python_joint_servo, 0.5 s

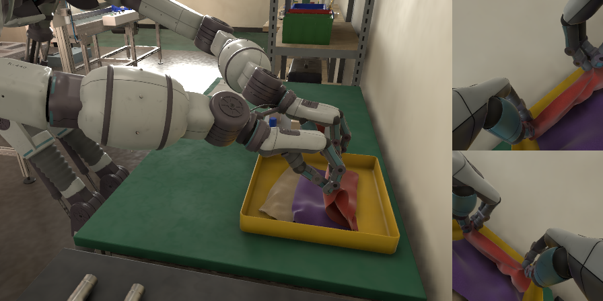R joints 87 60 -80 90 -161 26 -119, 891 -385 891, 45 0 -89, 88 16 45, 0, tips 21 67 148, 32 80 154, 6 67 151. L joints 89 5 -83 68 3 -58 75, 928 -198 873, 46 -1 -89, -88 16 -45, 0, tips 21 -47 154, 30 -63 155, 6 -60 154. Torso joints 470. Base. Camera 840 -1033 1303, -20 86 -47, 97 23 0
right.servo_j([1.510, 1.047, -1.395, 1.565, -2.815, 0.447, -2.069])
right.gripper.move(0.000)
right.move_thumb(0.021, 0.067, 0.148)
right.move_index(0.032, 0.080, 0.154)
right.move_middle(0.006, 0.067, 0.151)
left.servo_j([1.555, 0.090, -1.452, 1.195, 0.049, -1.010, 1.307])
left.gripper.move(0.000)
left.move_thumb(0.021, -0.047, 0.154)
left.move_index(0.030, -0.063, 0.155)
left.move_middle(0.006, -0.060, 0.154)
torso.move(0.470)
base.move(0.000, 0.000, 0.000)

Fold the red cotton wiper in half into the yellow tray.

right.servo_j([1.330, 1.064, -1.213, 1.622, -2.858, 0.471, -2.113])
right.move_thumb(0.026, 0.090, 0.135)
right.move_index(0.030, 0.059, 0.146)
right.move_middle(0.007, 0.064, 0.149)
left.servo_j([1.534, 0.101, -1.461, 1.233, 0.024, -1.033, 1.328])
left.move_thumb(0.024, -0.075, 0.144)
left.move_index(0.029, -0.045, 0.148)
left.move_middle(0.006, -0.052, 0.151)
